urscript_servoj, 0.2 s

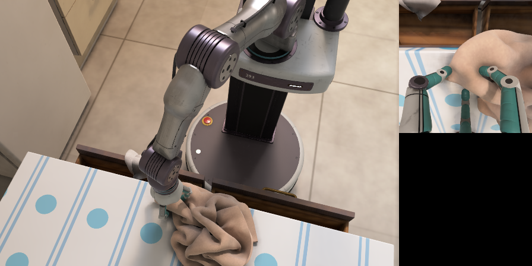R joints 20 63 80 36 -80, 473 -150 762, 0 0 -100, 50 87 0, 50, tips 0 -32 123, 27 16 123, -28 16 123. Torso joints 596. Camera 729 3 1639, -46 -13 -88, -26 97 -1
servoj([0.3501, 1.1030, 1.4012, 0.6366, -1.4004])
rq_move(147)
set_thumb([0.000, -0.032, 0.123])
set_index([0.027, 0.016, 0.123])
set_middle([-0.028, 0.016, 0.123])
set_torso([0.596])

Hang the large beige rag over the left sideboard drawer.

servoj([0.3519, 1.1233, 1.3936, 0.6204, -1.4020])
rq_move(146)
set_index([0.028, 0.017, 0.123])
set_middle([-0.029, 0.017, 0.123])
